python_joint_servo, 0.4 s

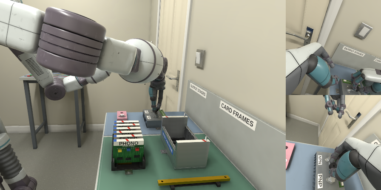R joints 81 22 -92 80 80 -44 -4, 727 107 83, -1 -1 -100, 47 88 -2, 17, tips 20 40 152, 34 76 154, 9 80 154. L joints 23 22 12 100 58 -69 30, 713 303 183, 20 -80 -57, -97 -25 1, 16, tips 21 -33 153, 23 -84 155, 9 -54 93. Torso joints 568. Base. Camera 530 -761 407, 14 95 -28, 99 -14 4
right.servo_j([1.416, 0.383, -1.609, 1.392, 1.394, -0.762, -0.071])
right.gripper.move(0.017)
right.move_thumb(0.020, 0.040, 0.152)
right.move_index(0.034, 0.076, 0.154)
right.move_middle(0.009, 0.080, 0.154)
left.servo_j([0.398, 0.377, 0.205, 1.753, 1.011, -1.212, 0.528])
left.gripper.move(0.016)
left.move_thumb(0.021, -0.033, 0.153)
left.move_index(0.023, -0.084, 0.155)
left.move_middle(0.009, -0.054, 0.093)
torso.move(0.568)
base.move(0.000, 0.000, 0.000)

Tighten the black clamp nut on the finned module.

right.servo_j([1.362, 0.397, -1.546, 1.466, 1.080, -0.825, 0.344])
right.gripper.move(0.002)
right.move_thumb(0.025, 0.066, 0.143)
right.move_index(0.032, 0.064, 0.150)
right.move_middle(0.008, 0.066, 0.149)
left.servo_j([0.398, 0.377, 0.203, 1.751, 1.010, -1.211, 0.528])
left.move_thumb(0.021, -0.032, 0.153)
left.move_index(0.023, -0.083, 0.154)
left.move_middle(0.009, -0.055, 0.093)
base.move(0.000, 0.000, -0.001)
